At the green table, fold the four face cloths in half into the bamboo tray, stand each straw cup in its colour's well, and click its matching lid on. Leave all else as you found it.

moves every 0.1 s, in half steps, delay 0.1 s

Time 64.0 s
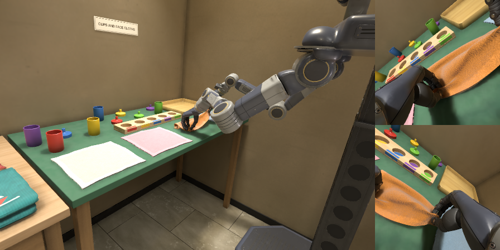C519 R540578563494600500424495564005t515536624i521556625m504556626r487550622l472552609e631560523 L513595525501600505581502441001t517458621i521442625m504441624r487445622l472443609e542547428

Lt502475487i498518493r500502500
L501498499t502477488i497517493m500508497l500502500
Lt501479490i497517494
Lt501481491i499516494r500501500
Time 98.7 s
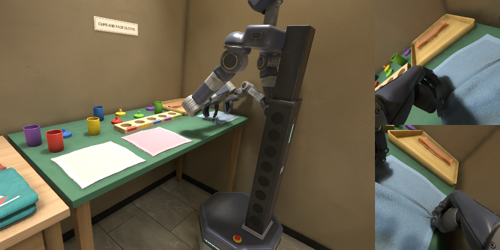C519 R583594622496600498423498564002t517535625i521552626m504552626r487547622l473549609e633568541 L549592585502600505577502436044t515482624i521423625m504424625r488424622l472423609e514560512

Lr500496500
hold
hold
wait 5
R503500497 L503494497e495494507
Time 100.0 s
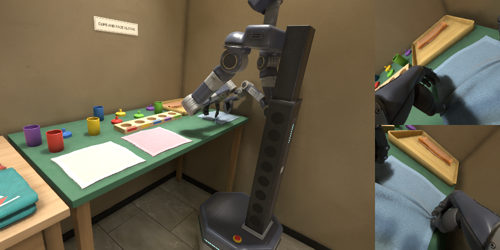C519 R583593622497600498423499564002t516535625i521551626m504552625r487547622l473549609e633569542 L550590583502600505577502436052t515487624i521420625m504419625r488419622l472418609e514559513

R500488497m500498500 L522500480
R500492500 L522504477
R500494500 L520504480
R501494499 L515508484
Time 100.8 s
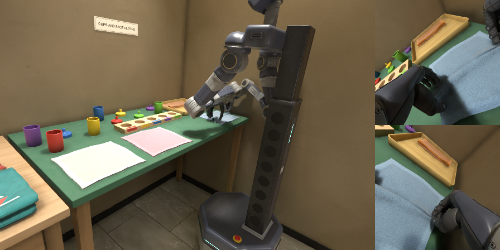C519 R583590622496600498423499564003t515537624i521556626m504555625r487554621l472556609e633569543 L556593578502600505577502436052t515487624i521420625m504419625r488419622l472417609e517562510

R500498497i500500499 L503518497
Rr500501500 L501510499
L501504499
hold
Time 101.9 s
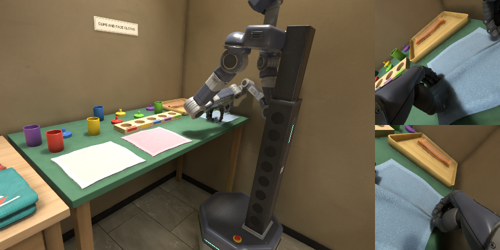C519 R583590622496600498423499564004t515537624i521556625m504556626r487557621l472559609e633569543 L556595578502600505577502436063t515489625i521410626m504412626r488410622l472409608e516562510

Lt500522495m500485498
hold
Lt500494502i500503501m500502501r500503500l500502501
Lt500479506i500507502m500508502
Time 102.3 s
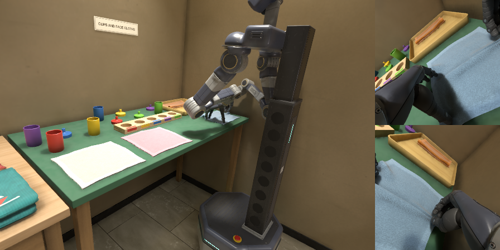C519 R583590622496600498423499564004t515537624i521556625m504556626r487557621l472559609e633569543 L556596578502600505577502436096t515518621i521398625m504390624r488400621l472400605e516562510

Lt500465506i500515503m500513502
Lt501453501i499522502m500516501
Lt501461500i499517502m500512501
Lt501475499i500509500m500506500r500501500
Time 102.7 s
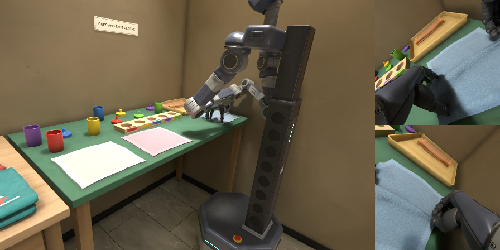C519 R583590622496600498423499564004t515537624i521556625m504556626r487557621l472559609e633569543 L557595577502600505577501436075t515495627i521410628m504401626r488403621l472402606e516562510

Lt501492498i500500499m500501500r500503500l501502501
Lt501487495i500515496m500517498r500507500l501506503
L496508501500500503500t501489496i500512497m500516499r500515500l501514503
L497506500t501492497i501508498m500511499r500519500l500519502
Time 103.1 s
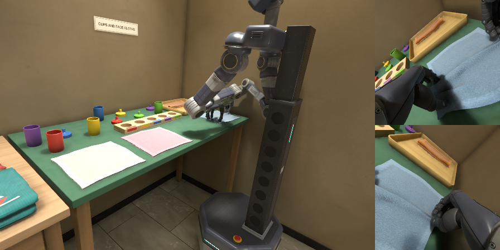C519 R583590622496600498423499564004t515537624i521556625m504556626r487557621l472559609e633569543 L557595577503600505577501436046t515480625i520424626m504415625r488408621l473406608e516562510

Lt500497499m500505500r500516500l500516501
Lt500499500m500503500
R501498499t500492500i500508500m500508500r500508500l500508500 L501498499t500502501i500498501m500501501r500502501l500501500
R501494499t500484500i500516500m501513499r500516500l500514500 L501490499t499514502i500487502m500491501r500489502l499489499
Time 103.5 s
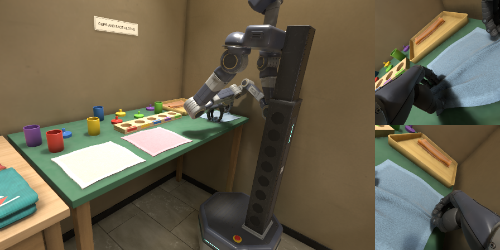C519 R583590622496600498423499564005t515537624i521557625m504556626r487557621l472559609e633569543 L556596578502600505577502436039t516478624i521427625m504420625r488427621l473425609e516562511

R501492499t500477500i500521500m500523500r500520500l500521500 L500482500t499528501i500475501m500479501r500478501l499477496
R501490499t500481500i500518500m500518500 L500472500t500529499i500474499m500476500r500476500l500476494
R501490499i500511500m500512500r500511500l501509500 L500470500t500521497m500484499r500482498
R501492499m500505500l501505500 L501474499i500491498r500488498
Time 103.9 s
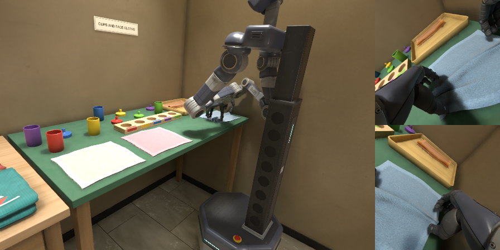C519 R583589622496600498423499564051t515514624i521579625m504579625r487578622l472581609e632570544 L556591578502600505577502436092t515506625i521400626m504397626r488403623l472401605e516561512

L501482499t500504499r500493499l500496498
Rl500502500 L501490499r500496500
R500498497
hold
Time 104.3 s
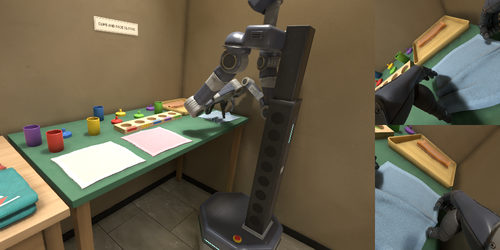C519 R583588622496600498423499564056t515511624i521582625m504582625r487582622l472585609e632570544 L556588578502600505577502436096t515512623i521396625m504394626r487393622l472395602e517561514

hold
R497498503 L496500504t500493502i500507501m500507500r500508500l500506503
R494498505 L490498509t500489502i500512501m500512500r500512500l500509505
R493500507 L485496513t500489501m500511500r500511500
R490500507 L484498515t500489500i500506499m500511500r500511500l501506503e489490502
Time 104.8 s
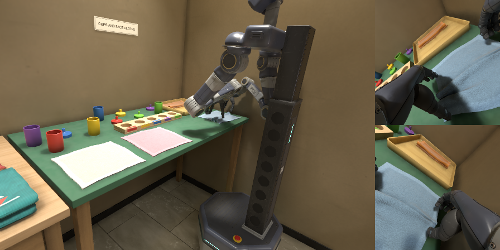C519 R582588623496600498423499564056t515511624i521582625m504582625r487582622l472585609e632571546 L555588579502600505577502436084t515504625i521407627m504403626r488403622l472402606e516561514

R487498509 L482498516t500491500i500507499m500512500r500512500l501510503e486490502
R485498511 L479498519t500490500i500509500m500510500r500510500l500511502e489492502
R487498512 L479498519t500497500i500502500m500505500r500505500e490494501
R487498512 L479498519501500499500t500498500i500503500m500502500r500502500e490492501
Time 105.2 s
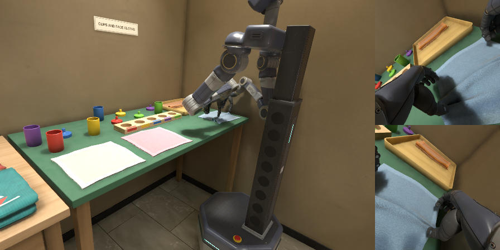C519 R579588625497600498423499564056t515511624i521582625m504582625r487582622l472585609e631572551 L550587584502600504577502436061t515492625i521416626m504416626r488416622l472414609e513559514

R485498511499502501500 L479498519t500498500
R485500511 L479498519
R485500511 L479498519
R485500511 L482500516t500496499i500502499m500502499
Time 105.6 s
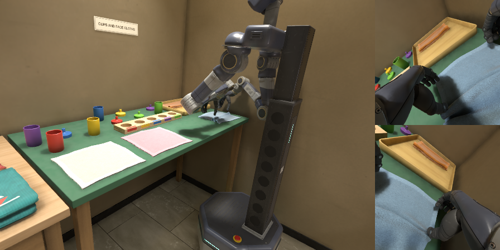C519 R576588628496600497424499565056t515511624i521582625m504582625r487582622l472585609e629574555 L545587588502600505577501436058t515490625i521417626m504417626r488417622l472415609e512557515

R488504511 L484506515t500499500i500501500m500501500
R490508509 L485510513t500496500i500503500m500502500
R490508507 L488510511t500501500i500499500m500499500
R491508505 L490508507
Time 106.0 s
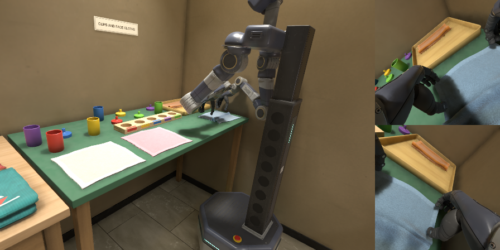C519 R573589631496600497424499564056t515511624i521582625m504582625r487582622l472585609e629574558 L542589592502600505577501436052t515487625i521419626m504419625r488417622l472415609e511557514

hold
R500500500
L501500499
hold
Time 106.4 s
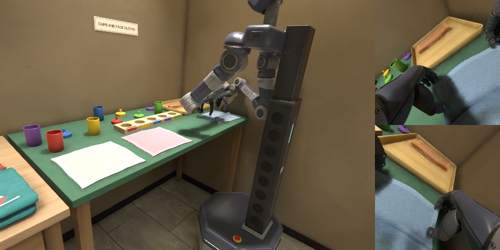C519 R572590632496600497424499564056t515511624i521582625m504582625r487582622l472585609e628574559 L541590593502600505577501436056t515488624i521418625m504417625r488417622l472415609e511557514

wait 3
R500504497 L501504499
R500508497 L501510499
R501512499501500501500 L501514499
R501516499 L501514499
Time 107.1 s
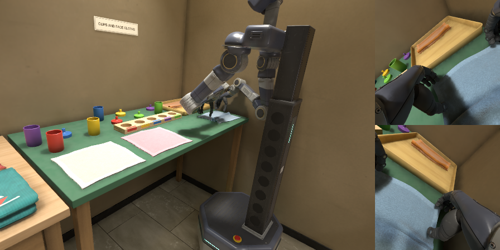C519 R572591631496600497424499564056t515511624i521582625m504582625r487582622l472585609e629574558 L541591593502600505577501436056t515488624i521418625m504417625r488417622l472415609e511557514

R503516497 L501516499
R503516497 L501516499501500501500e499500496
R501514499 L500514497
R501510499 L500510497
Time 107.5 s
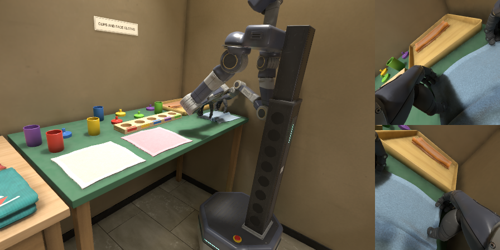C519 R572595631495600497424498565057t515511624i521582625m504582625r487582622l472585609e630573555 L541595593502600506577502436056t515489624i521418625m504418625r488417622l472415609e512558512

R501506499 L501506499
hold
hold
Rt500509500i500492500m500492500r500492500l500492500 Lt500492500i500509500m500508500r500508500l500510500
Rt500512500i500488500m500488500r500488500l500489500 Lt500488500i500512500m500512500r500512500l500514500
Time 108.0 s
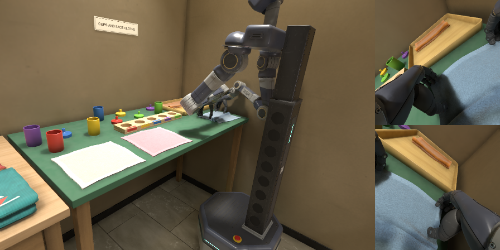C519 R572595631495600498424498565057t515511624i521582625m504582625r487582622l472585609e630573555 L541595593502600506577502436056t515489624i521418625m504417625r488417622l472415609e512558512

Rt500508500i500488500m500488500r500488500l500489500 Li500512500m500512500r500512500l501513500
Rt500498500m500488500r500495500l500495500 Lt500499500i500504500r500505500l501502500
Rt501516498i500493499m500496499r500497500l500496500 Lt501483497i500507498m500503499r500504500l500501500
Rt502532492i499486496m500493497r500498500l500497500 Lt502467492i499515496m500506498l500501500
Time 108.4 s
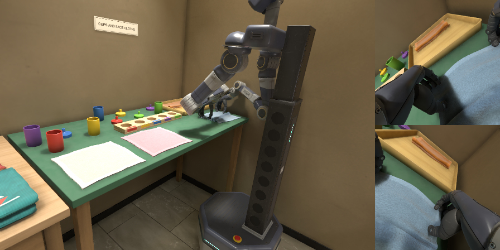C519 R572595632495600498424497564042t515515625i521570625m504572626r487570622l472572609e630573555 L541595593502600505577502436043t515487625i521429625m504428625r488430622l473428609e512558512

Rt504544485i499480494m500489496r500497500l500497500 Lt504455486i499520494m500509497r500503500
R501504499500500500500t503534486i499482494m500488497r500495500l500495500 Lt504465486i499517495m500511497r500505500l500505500
Rt502517493m500491499r500493500l500494500 Lt502482492i500512496m500512497r500507500l500507500
Rt501507498i500489497r500493500l500493500 Lt501487495i500512497m500508499r500507500l500507500
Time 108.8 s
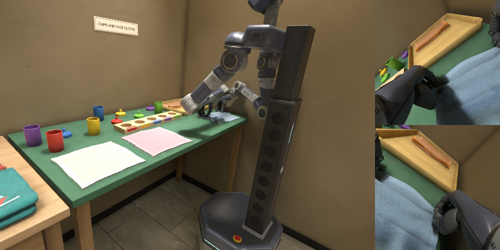C519 R572596632495600498424498564000t517547617i520560623m504562622r487565622l472567610e630573555 L541596593502600505577502436004t517458619i520441623m504437622r488434622l472432609e512558512

Rt500501501i500491498m500497500r500494500l500494500 Lt500492498i500510498m500504501r500507500l500506500
Rt499497503i500493500m500498501r500495500l500495500 Lt500498500i500507499m500502501r500506499l500505500
Rt499494503i500495500m500499501r500496500l501496500 Lt499500501i500506499r500505499l500505500
Rt499493503i501497500r500497500l501497500 Lt499502502i500505500m500501501r500504500
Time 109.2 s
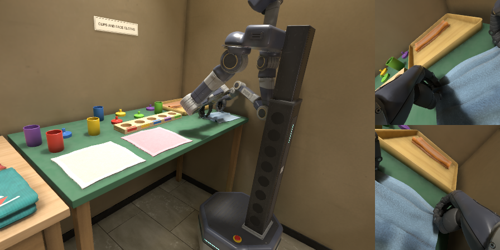C519 R572595632495600498424497564000t517546619i520558624m504560623r487558622l472560610e630573555 L541596593501600506577502436003t517459620i521441624m504440624r488441622l472440609e512558512

R502506496t499493503m500499501r500497500l500497500 Lt499504502i500503500
Rt499492503i500499500m500500501 Lt499504502r500502500l500502500
Rt499492503i500501500 Lt499503501m500501500r500502500l500502500
Rt499492503l500499500 Lt499503501
Rt500491503 Lt499503501i500501500r500502500
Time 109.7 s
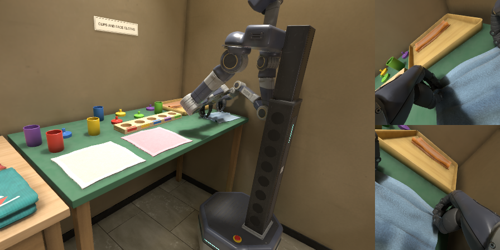C519 R572595632495600498424497565001t515542621i521557624m504559625r487554622l472556610e630573555 L541596593501600506577503436006t516464623i521443625m504441624r488446622l472445609e512558512

R502504496 Lt500494499i500505499m500503500
R502498496t500491503 Lt501482493i500512496m500506498l501501500
R502490496i500500501 L503502497t503472487i499517493m500510497
R501484499 Lt503475488r500501500l500502500
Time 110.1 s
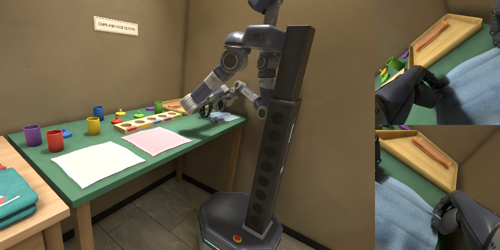C519 R572595631495600498424498564008t516536623i521557625m504559625r487554622l472556610e630573555 L541596593501600506577503436003t516462623i521445625m504442624r488448622l472445609e512558512

R501478499r500499500 L503500497t502477490i499515494
R501476499l500499500 Lt502480492i499514495m501507498r500502500l500502500
R501480499t500496501i500507500m500505501r500511500l500509500 L502500496t501483493i499513495m501506498r500502500l500502500
R501484499t500495501i500509500m500507501 Lt501486495i499512496r500502500
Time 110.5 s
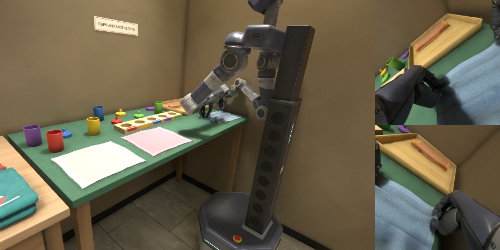C519 R572590631495600498424498564013t515532624i521559626m504560625r487556622l472557610e629574558 L541595593501600506577503436002t516461623i520445625m504444625r487449622l472448609e512558512

R501488499m500506500r500511500l499511500 L501500499t501489496i500510497m500505498r500502500
Rl501507500 Lt500492498i500508498m500504499l500501500
Lt500494498i499506498m500503499
Lt499496499
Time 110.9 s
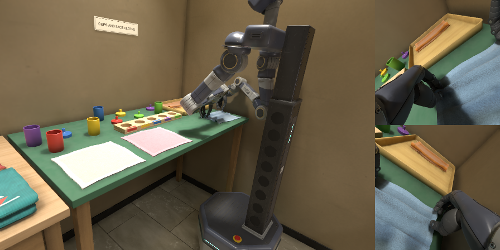C519 R572588631495600498424498564023t515528625i521566626m504566625r487566622l472568610e629574558 L541595593502600505577502436003t516463624i521445626m504444625r487451622l472449609e512558512

Ri500499500m500499500r500499500l500499500 Lt499497500i500504499
Rt500495500i500504500m500504500r500504500l500504500 Lt499498500m500502500
Lt499499500i500503499
Lr500501500l500501500
hold
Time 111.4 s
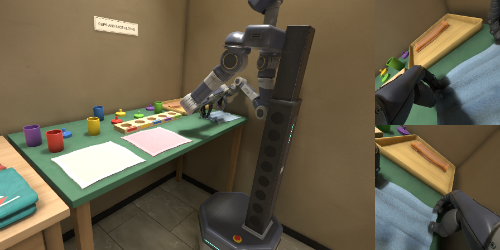C519 R572588631495600498424498564032t515523625i521570626m504570625r487571622l473573610e629574558 L541595593502600505577502436004t516464624i521446626m504444626r487452622l472450609e512558512

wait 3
R500502497499500499500t500497500i500504500m500504500r500504500l500504500
R502508496497500497500t500494500i500506500m500506500r500506500l500506500
R503510497496500496500
R501512499496500496500
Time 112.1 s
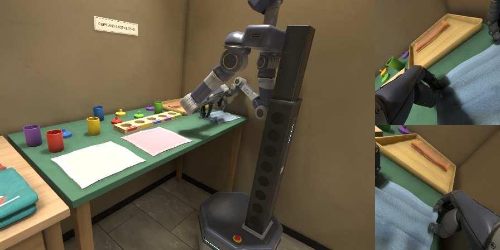C519 R572589631496600497424499564038t515520625i521573626m504574625r487574622l473576610e629574559 L541595593502600505577502436004t516464624i521446626m504444626r487452622l472450609e512558512

R499514499496500496500
R500514497
R501514499499500499500
R501514499497500497500
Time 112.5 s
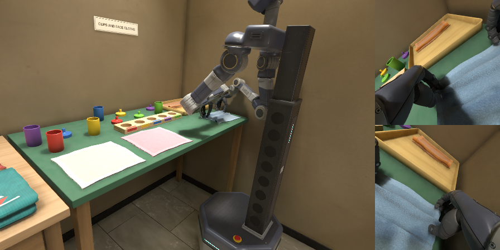C519 R572592631500600494424504564044t515517625i521576626m504576625r487577622l473578610e628574559 L541595593502600505577502436004t516464624i521446626m504445626r487452622l472450609e512558512

R500510500
R500508500 Lt499499500
hold
Ri500501500
